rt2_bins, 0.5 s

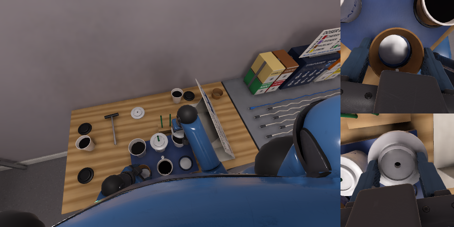R 387 -146 183, 20 -1 -98, 0 -100 1, 58. L 233 88 107, 25 -36 -90, -83 -56 0, 76. Base. Head -14 60. Camera 94 -16 884, 48 -12 -87, -25 -97 0

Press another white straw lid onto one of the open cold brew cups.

0 110 146 122 128 128 128 113 128 128 128 128 128 128 54 128 128 128 128 128
